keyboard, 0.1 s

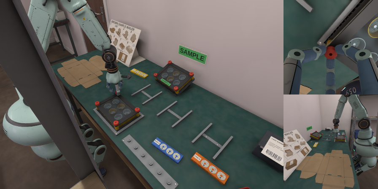R -175 621 758, 1 100 1, -62 1 -78, 20, tips 0 -18 146, 16 9 146, -15 8 146. Base. Camera 694, -2 65 76, 100 4 0

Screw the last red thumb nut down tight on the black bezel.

> e12 x14 thumb 0 -6 1 index 9 4 3 middle -8 3 3
